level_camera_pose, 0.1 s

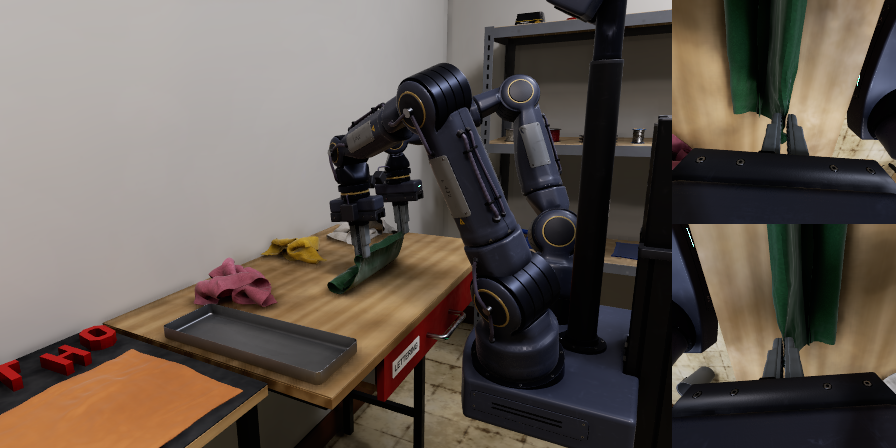R 161 318 1234, 10 99 -7, -85 12 51, 2. L 49 321 1053, 10 99 -6, 85 -12 -51, 7. Base. Camera 1219, -1 24 97, 100 3 0
R540579559510599493415512551002 L512580513510599494585488449007 B500500500

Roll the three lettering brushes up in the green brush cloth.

R537577561513599492415515551003 L508578515512599492585486450006
